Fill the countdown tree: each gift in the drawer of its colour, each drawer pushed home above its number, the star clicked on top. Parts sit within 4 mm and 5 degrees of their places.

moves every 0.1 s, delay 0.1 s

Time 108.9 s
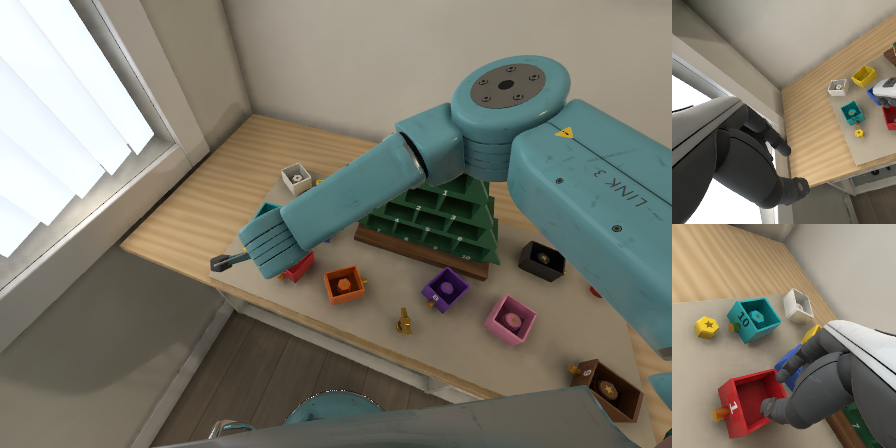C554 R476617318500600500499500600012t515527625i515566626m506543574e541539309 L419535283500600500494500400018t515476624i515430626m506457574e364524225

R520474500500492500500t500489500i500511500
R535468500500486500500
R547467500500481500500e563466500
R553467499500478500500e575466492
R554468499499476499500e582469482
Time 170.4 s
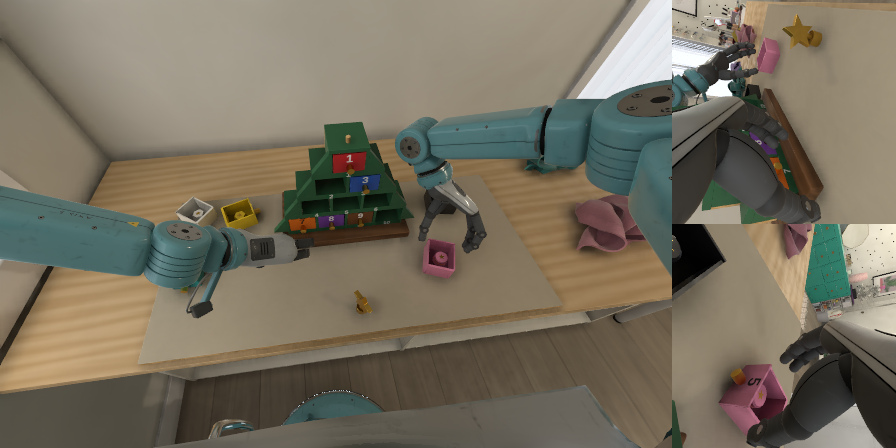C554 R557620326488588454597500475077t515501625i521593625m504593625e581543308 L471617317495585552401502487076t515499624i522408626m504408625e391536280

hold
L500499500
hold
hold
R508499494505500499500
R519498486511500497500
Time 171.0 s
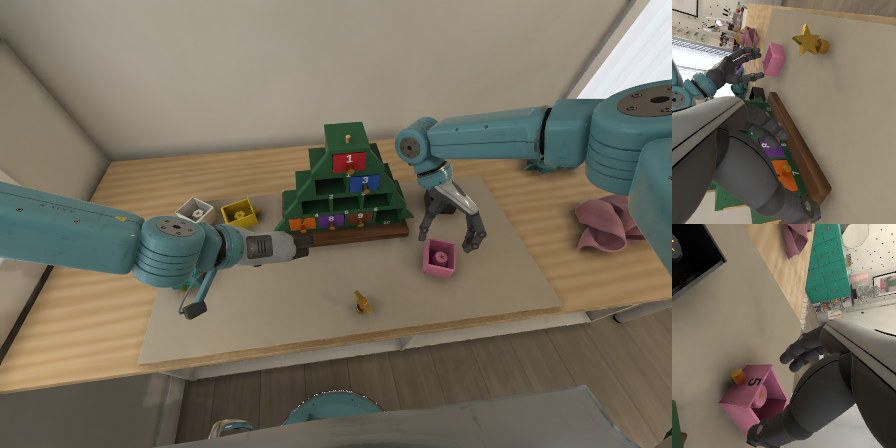C554 R557620326488588454597500475077t515501625i521593625m504593625e581543308 L471613316495585552401502487076t515499624i522408626m504408625e390532279

R525500480515500496500
R525504479516500496500
R517510485511500497500
R507515494505500499500
R501515499
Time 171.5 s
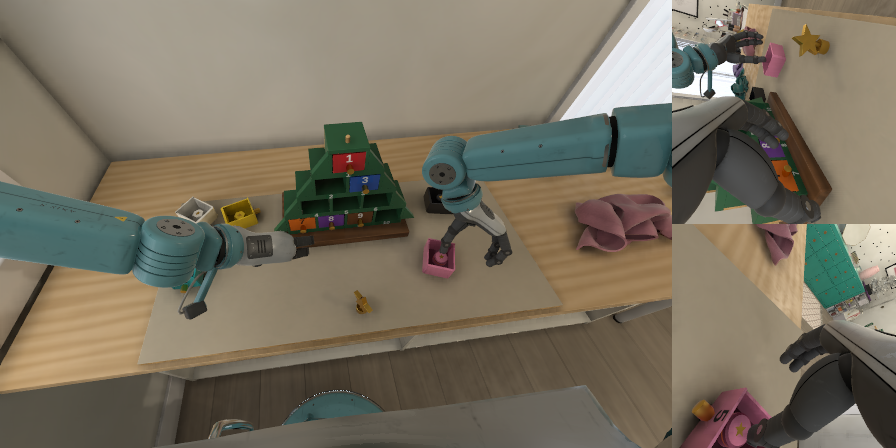C554 R568622318494597476597500475077t515501625i521593625m504593625e596539301 L471613316495585552401502487076t515499624i522408626m504408625e390532279

R500510500e495503503
R500505500
Rt501501500
R496503498
R491503496t502502500
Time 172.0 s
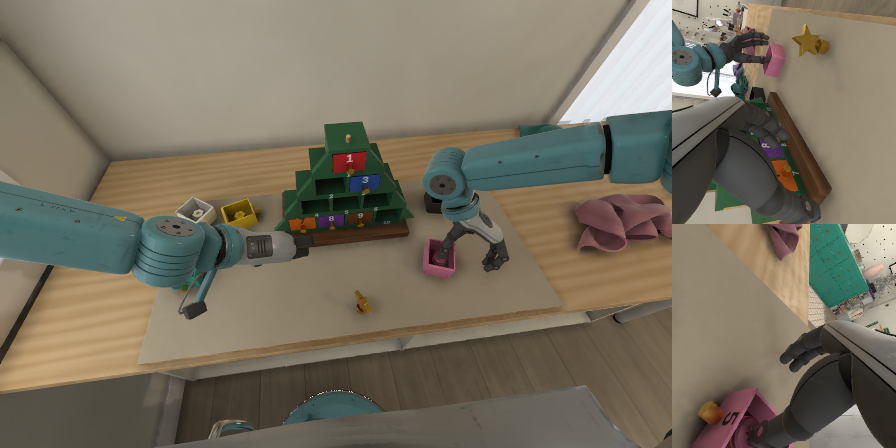C554 R568626318493597478597501475077t513500624i521593625m504593625e596540302 L471613316495585552401502487076t515499624i522408626m504408625e390532279

R491503496t503502500
R496502497
R499494498
R500484499
R493481509494500500500
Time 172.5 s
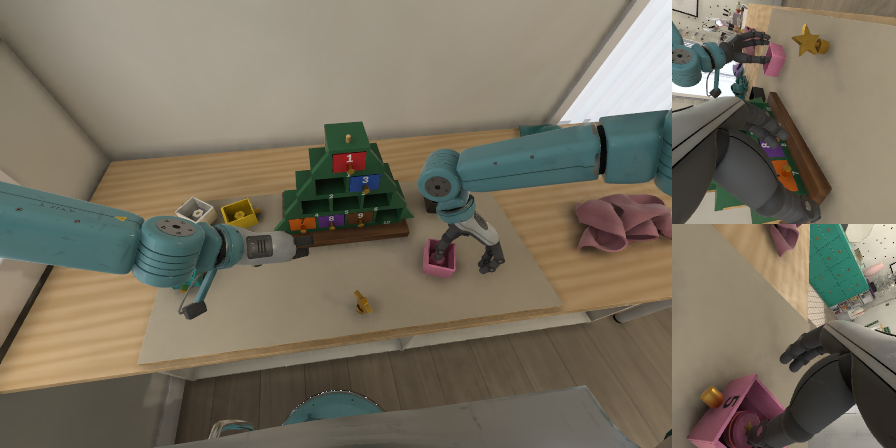C554 R566625317493597477597501475076t515501624i521593625m504593625e595540302 L471613316495585552401502487076t515499624i522408626m504408625e390532279

R485487520486500503500t499500500
R481496524483500504500
R482500522485500504500
R488501514491500502500
R495500506497500501500
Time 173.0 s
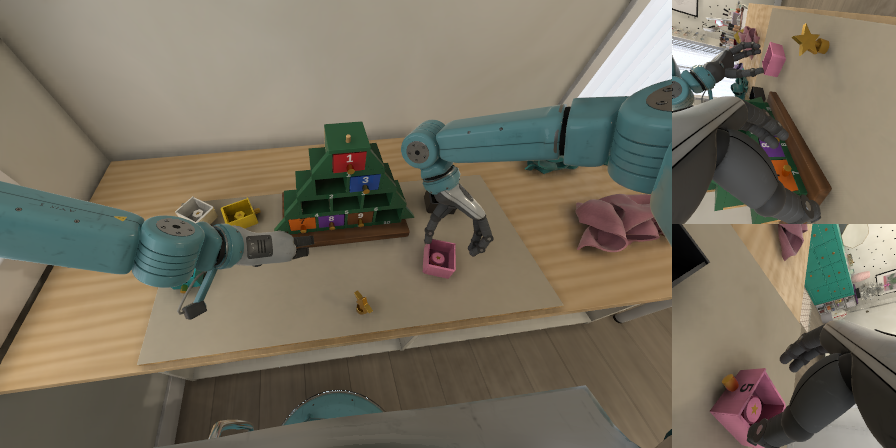C554 R558619325489589456597500475076t515502624i521593625m504593625e581543307 L471613316495585552401502487076t515499624i522408626m504408625e390532279

R499500501
hold
Rt500502500i500499500m500499500
R500510500t500507500i500493500m500493500
R501522500t500512500i500488500m500488500
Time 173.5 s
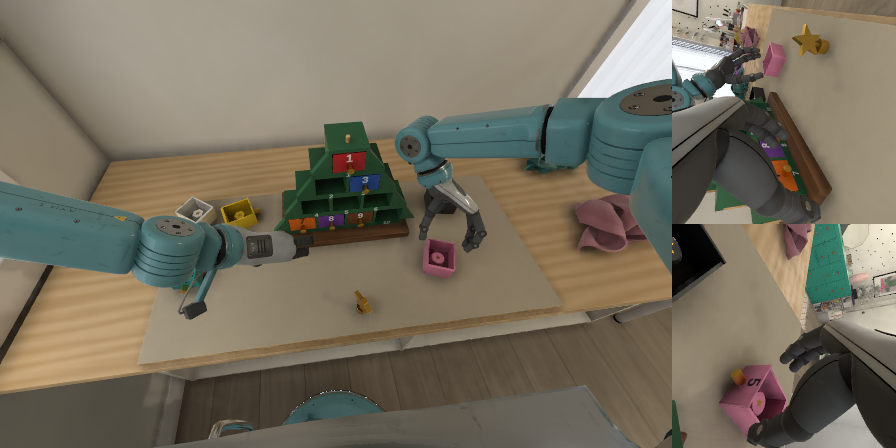C554 R557620326488588455597500475074t515503624i521592625m504592625e581544308 L471613316495585552401502487076t515499624i522408626m504408625e390532279

R500523500t500502500i500499500m500496500
R500513500t500511500i499494500m500497500
R500505500t501523497i499486499m500494499
Rt502535493i499477497m500488498
R500500500499500500500
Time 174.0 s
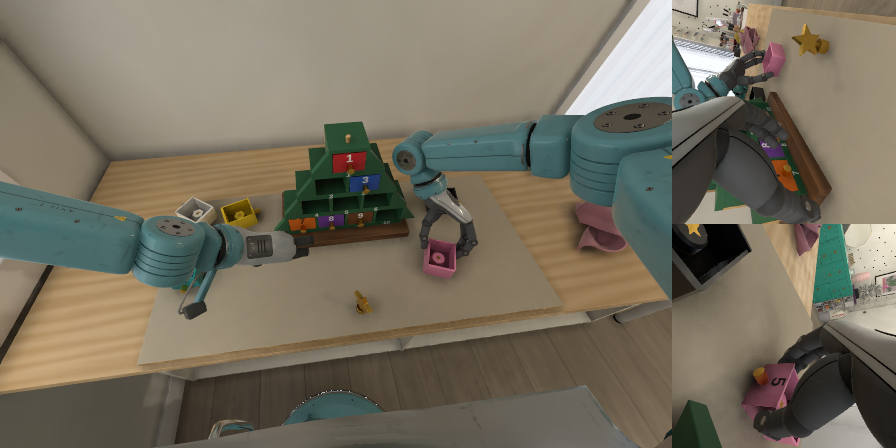C554 R557627326488588455597500475054t515514624i521583626m504583625e579548308 L471613316495585552401502487076t515499624i522408626m504408625e390532279

R500499500498500501500i500478496m500488497
R502491498t502527494i500481497m500489498e504492500
R506479496499499500500t502523496i500484498m500491499e511483499
R513467492500493500500t501518497i500488499m500493499e521475496
R521461486500484500500t501514498i500490499m500495499e530470491
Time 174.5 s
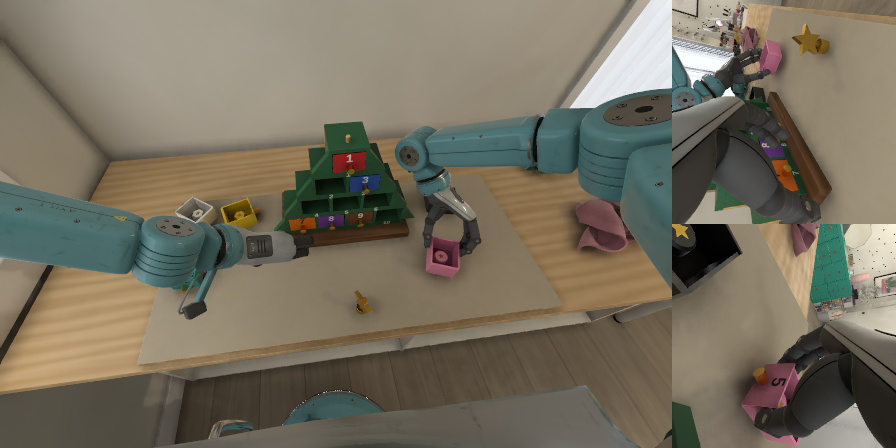C554 R559621325489587453597500477052t515515625i521582625m504582625e583541307 L471613316495585552401502487076t515499624i522408626m504408625e390532279

R525461481499473500500t501511498i500493499m500496499e532468487
R524465479499464499500t501509499i500494500e529469485
R520470480499463499500
R516477481499467499500t501514498i500491499m500495499
R509487485499473500500t501518498i499489499
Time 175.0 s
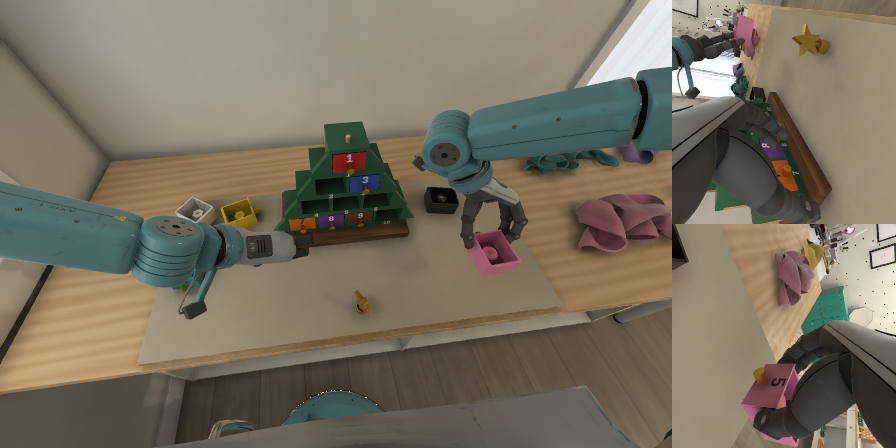C554 R571604316513588453597500526054t516514624i521582626m504582625e596529301 L471613316495585552401502487076t515499624i522408626m504408625e390532279

R500498489499478500500t501518497m500494499
R489509495499476500500
R479518499500472499500t500517498i500489499
R471523501500466499500t500516498e475508516
R466525501499461500500t500515498i500490499e472508516
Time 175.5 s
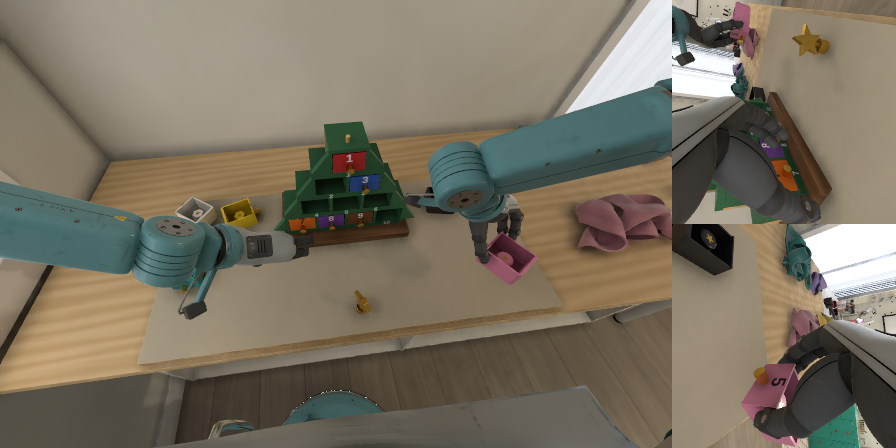C554 R570605312534587465573499569053t516514624i521582625m504582625e597527300 L471613316495585552401502487076t515499624i522408626m504408625e390532279

R464524501499458500500m500495500e471505515
R463521499500457501500e473505512
R463515498500456501500e476503508
R463509497500457500500t501514498i500491499m500495499e487506505
R464504497500457500500e504513500
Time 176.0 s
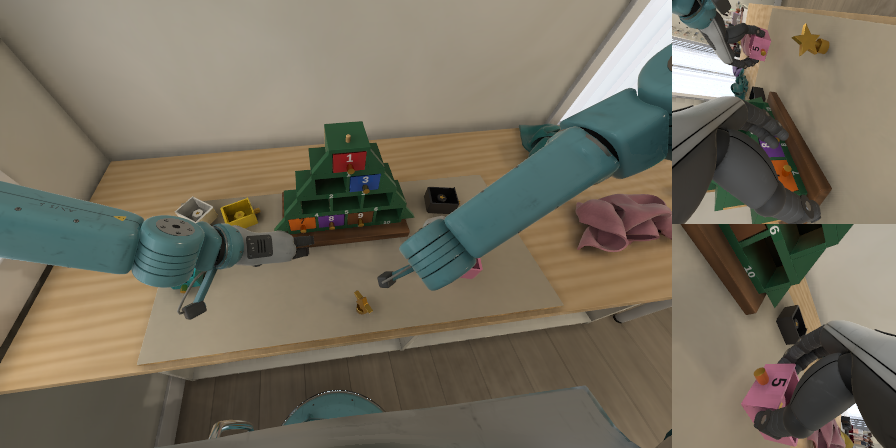C554 R551616313550587498503500600053t515514624i521582625m504582626e582530307 L471613316495585552401502487076t515499624i522408626m504408625e390532279

R465500497500457501500e520517494
R467495498500457501500e530514489
R468491498500457501500e536511484
R468488500500456500500e539506481
R468485502500456500500e537503479
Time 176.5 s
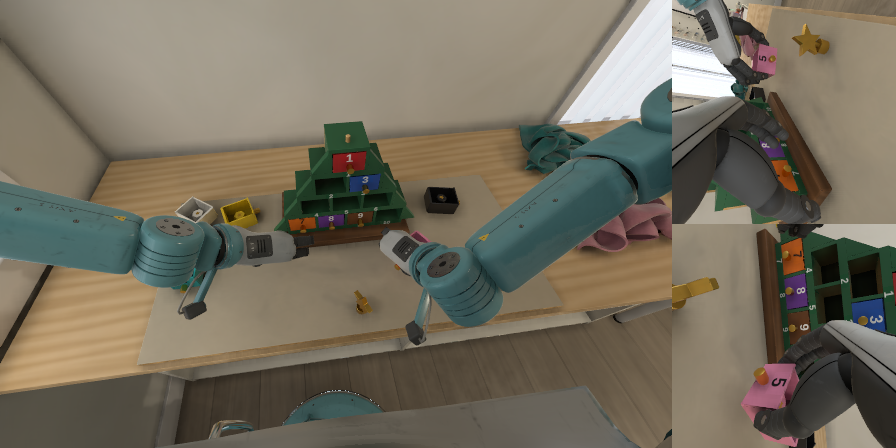C554 R532615313536587534430501572053t515514624i521582625m504582625e591537304 L471613316495585552401502487076t515499624i522408626m504408625e390532279

R468483504501458501500e528495483
R468482507501461501500e513482492
R470484511500467501500e498474500
R473486513499473501500e487469505
R480489515499482501500e487475505
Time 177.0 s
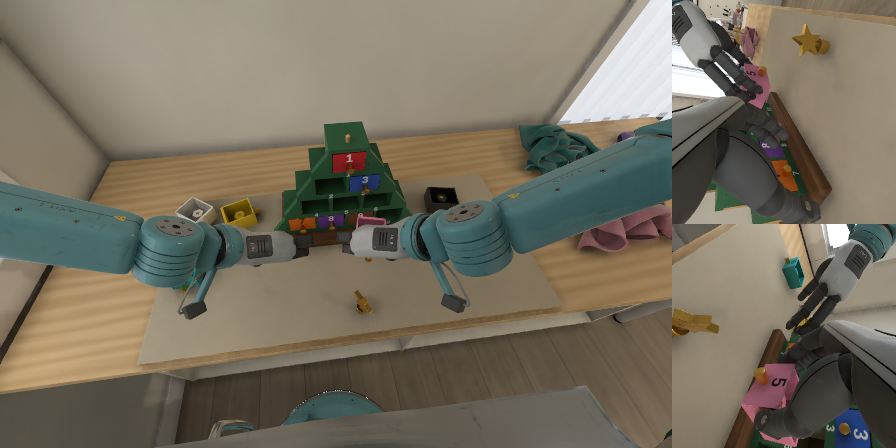C554 R512607316501586551400501501053t515514624i521582625m504582625e598528300 L471613316495585552401502487076t515499624i522408626m504408625e390532279

R488493516500490500500e489484504
R494497512e493492503
R498499506500499501500e497496501
hold
hold
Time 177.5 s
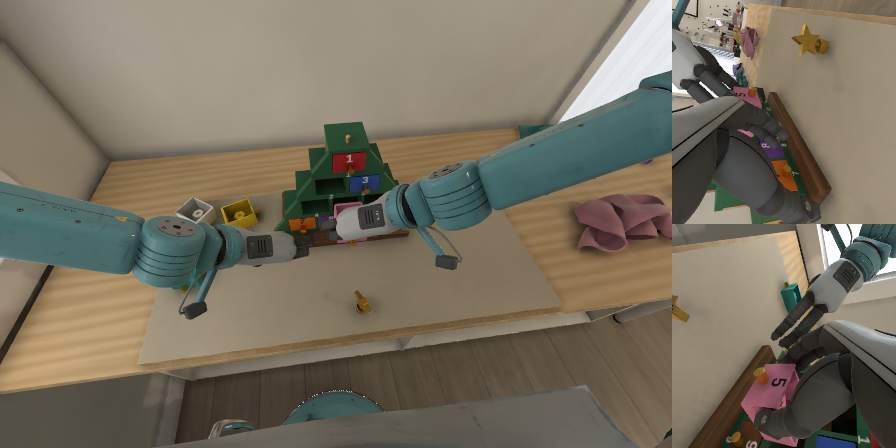C554 R507604322493586550401500487053t515514624i521582625m504582625e595523301 L471614316495585552401502487076t515499624i522408626m504408625e390532279

hold
hold
R500501502499500499500
R500501506499499498500
R498500511
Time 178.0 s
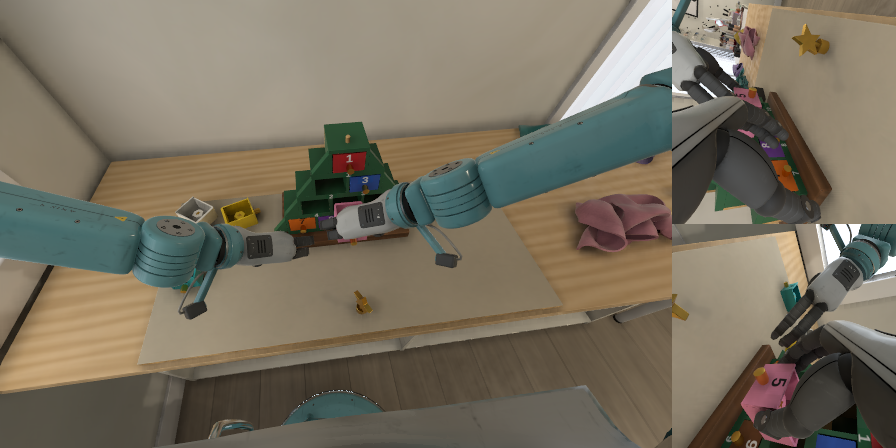C554 R507605323494587549401501486053t515514624i521582625m504582625e593522301 L471613316495585552401502487076t515499624i522408626m504408625e390532279

R498500515
R498500518
R498500520
R497500519
R498500517
